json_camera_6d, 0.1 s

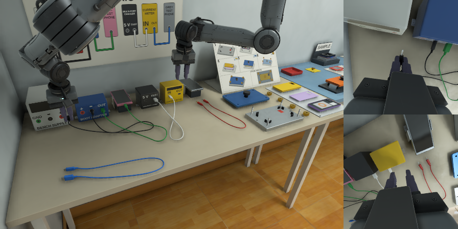R 45 -178 1054, -5 75 65, 98 -10 19, 29. L -394 8 870, -10 74 67, 91 -20 36, 10. Base. Camera 543, 1 -85 -52
{"right": {"position": [0.045, -0.178, 1.054], "rotation": [-0.211, -0.648, 0.732, 0.976, -0.101, 0.193], "gripper": 0.029}, "left": {"position": [-0.394, 0.008, 0.870], "rotation": [-0.399, -0.646, 0.650, 0.912, -0.204, 0.357], "gripper": 0.010}, "base": [0.000, 0.000, 0.000]}

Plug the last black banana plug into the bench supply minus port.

{"right": {"position": [0.045, -0.177, 1.054], "rotation": [-0.211, -0.648, 0.732, 0.976, -0.101, 0.193], "gripper": 0.029}, "left": {"position": [-0.414, 0.014, 0.864], "rotation": [-0.400, -0.646, 0.650, 0.911, -0.204, 0.358], "gripper": 0.000}, "base": [0.000, 0.000, 0.000]}
